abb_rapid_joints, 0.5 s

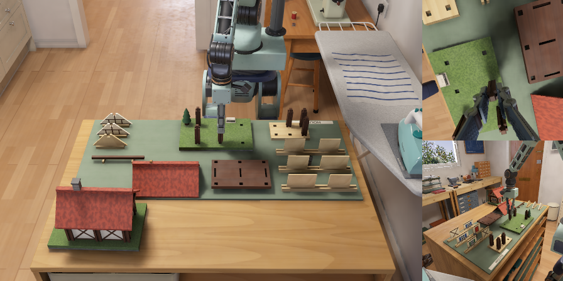R joints 14 26 2 116 -1 38 -102, 455 -89 107, 1 0 -100, 100 2 1, 17. Torso joints 436. Base. Camera 1638 -92 1069, -75 -2 -66, -2 100 0
MoveAbsJ [14.0,25.7,2.2,116.0,-1.2,37.7,-102.2], vmax, fine, tool0;
g_MoveTo 17.3;
Set_torso [436.0];
Set_base [0.0,0.0,0.0];

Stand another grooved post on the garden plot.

MoveAbsJ [14.5,27.6,2.5,115.7,-1.0,36.6,-102.7], vmax, fine, tool0;
g_MoveTo 9.7;
Set_base [0.0,-0.2,0.0];
